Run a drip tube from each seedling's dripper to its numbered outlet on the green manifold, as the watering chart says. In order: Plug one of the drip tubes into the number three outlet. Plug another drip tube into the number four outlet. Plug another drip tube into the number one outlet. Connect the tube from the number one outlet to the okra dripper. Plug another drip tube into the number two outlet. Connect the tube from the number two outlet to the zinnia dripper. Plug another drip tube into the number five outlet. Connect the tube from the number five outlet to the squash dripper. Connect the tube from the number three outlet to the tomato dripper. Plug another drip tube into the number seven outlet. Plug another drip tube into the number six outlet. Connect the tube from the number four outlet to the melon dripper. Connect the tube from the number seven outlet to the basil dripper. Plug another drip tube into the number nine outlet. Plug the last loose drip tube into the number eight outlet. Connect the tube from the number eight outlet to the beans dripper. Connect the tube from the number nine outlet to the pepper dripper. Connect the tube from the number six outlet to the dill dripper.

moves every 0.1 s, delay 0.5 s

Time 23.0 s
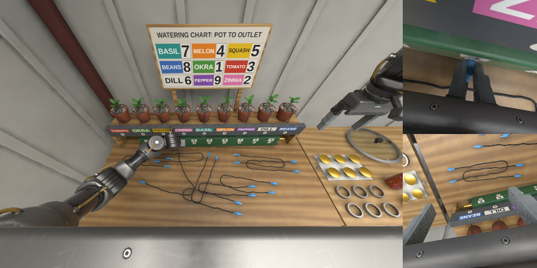C553 R617592323500600500400500500110e634499267 L463688369499587549600500501012e413630286 E500552

hold
hold
hold
hold
L500497496
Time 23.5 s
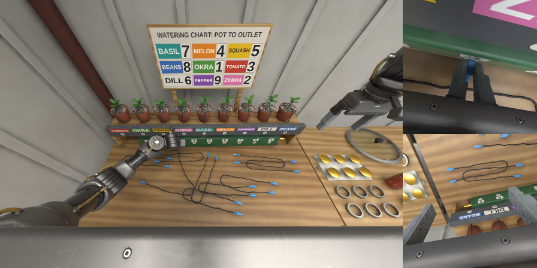C553 R616592323500600500400500500110e634499267 L463688369499587549600500501012e414630287 E500552

L500492489
L503486483
L506482479500501499500
L517482481500503500500
